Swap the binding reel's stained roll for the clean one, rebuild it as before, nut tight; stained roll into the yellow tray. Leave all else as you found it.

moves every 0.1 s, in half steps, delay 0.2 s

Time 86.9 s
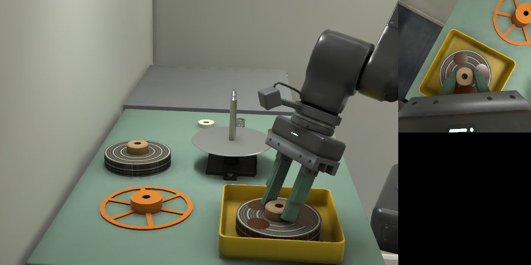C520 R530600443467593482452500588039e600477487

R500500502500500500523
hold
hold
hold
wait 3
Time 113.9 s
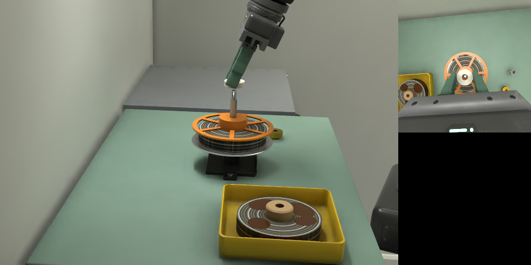C520 R516569505462593502508501600035e619472512

R500508502
R502514502
R502520502
R500534500
R500548500
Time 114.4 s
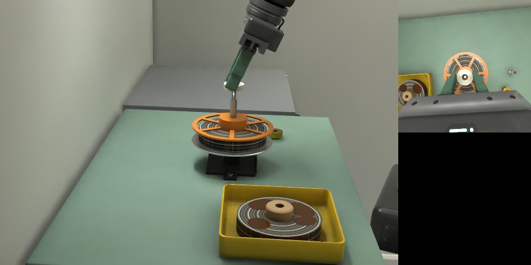C520 R516571505462593502508501600035e618472511

R500552500
R500544500
R502526502
hold
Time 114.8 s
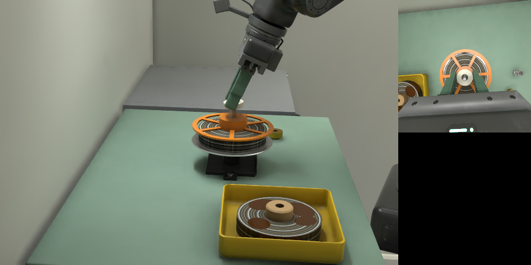C520 R516580505462593502508501600035e612472510

hold
R500498500500500500512
hold
hold
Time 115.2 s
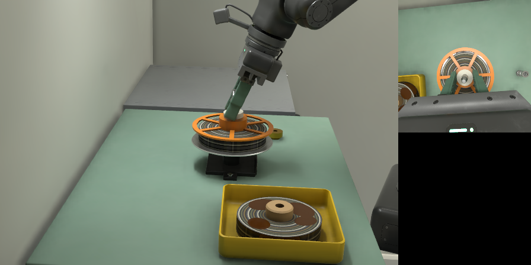C520 R516583505462592502508501600035e610472509

hold
R502492500
R502458500
R500424502
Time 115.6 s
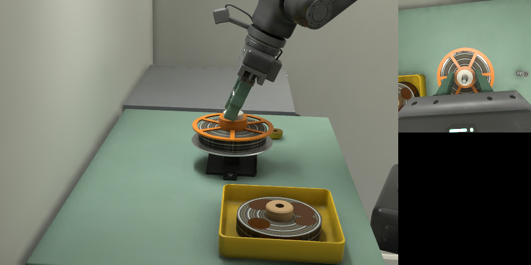C520 R516583505462592502508501600047e610472509

R503422512500502500500
R504440524500504500500
R507466546500512500500
R511488567500520500500
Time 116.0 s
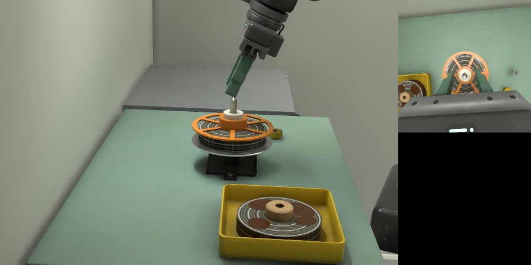C520 R516571506462592503508501600047e618472512

R515504591500526500500
R517514607502530500500
R517524611502534500500
R519536607500536500500
